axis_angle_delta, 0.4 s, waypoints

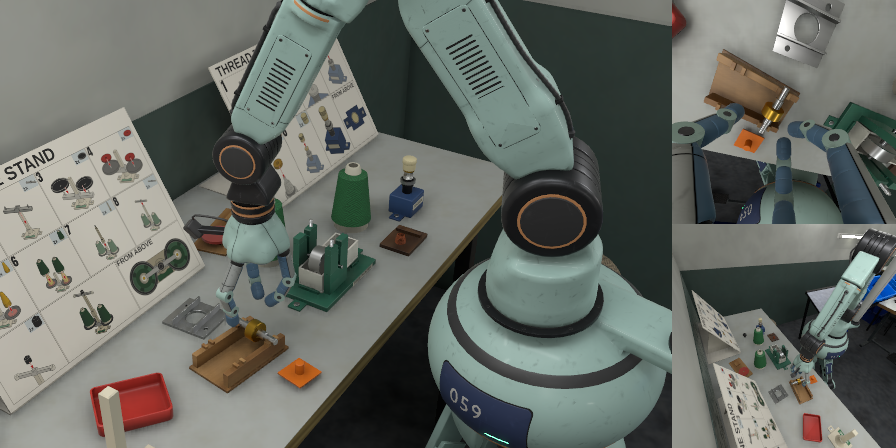R 167 -329 87, -8 -1 -100, -99 -9 8, 40, tips 0 -58 146, 12 7 146, -11 6 146. Base. Camera 806 410 808, -63 -58 -52, -69 72 3

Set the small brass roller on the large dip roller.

position: -0.3 0.2 -4.7; rotation: -0.14 -0.99 -0.01 0.1; gripper: 4.0; thumb: 0.0 0.0 0.0; index: 0.0 0.0 0.0; middle: 0.0 0.0 0.0
base: 0.0 0.0 0.0
